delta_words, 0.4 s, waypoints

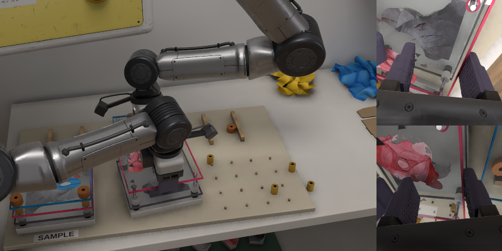R -85 729 912, 7 96 -25, -28 26 92, 57. L -53 729 808, -8 96 26, 28 27 -92, 57. Base. Camera 1628, 0 60 80, 100 0 0

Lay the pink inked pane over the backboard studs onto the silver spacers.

R down 25 away 2 tipnear 1 close 1 L right 1 down 26 near 2 tipaway 0 close 1 B500500500
